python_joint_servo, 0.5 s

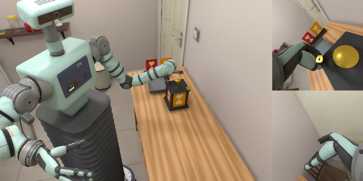R joints 3 77 25 127 -132 56 -86, 447 -341 581, 61 74 -27, 77 -63 0, 81, tips 13 -10 103, 18 89 104, 3 90 105. L joints 15 14 33 96 26 -151 142, 308 543 178, 1 0 -100, 59 -81 0, 22, tips 13 -22 104, 20 -57 105, 6 -57 105. Torso joints 427. Base. Camera 709 -501 1008, -41 65 -63, 87 49 -6
right.servo_j([0.047, 1.339, 0.435, 2.214, -2.296, 0.970, -1.502])
right.gripper.move(0.081)
right.move_thumb(0.013, -0.010, 0.103)
right.move_index(0.018, 0.089, 0.104)
right.move_middle(0.003, 0.090, 0.105)
left.servo_j([0.265, 0.242, 0.581, 1.675, 0.457, -2.633, 2.471])
left.gripper.move(0.022)
left.move_thumb(0.013, -0.022, 0.104)
left.move_index(0.020, -0.057, 0.105)
left.move_middle(0.006, -0.057, 0.105)
torso.move(0.427)
base.move(0.000, 0.000, 0.000)

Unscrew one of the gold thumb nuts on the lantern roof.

right.servo_j([0.048, 1.339, 0.432, 2.212, -2.296, 0.968, -1.502])
left.servo_j([0.267, 0.244, 0.579, 1.673, 0.455, -2.636, 2.471])
left.gripper.move(0.028)
left.move_thumb(0.013, -0.019, 0.104)
left.move_index(0.021, -0.060, 0.105)
left.move_middle(0.006, -0.061, 0.105)
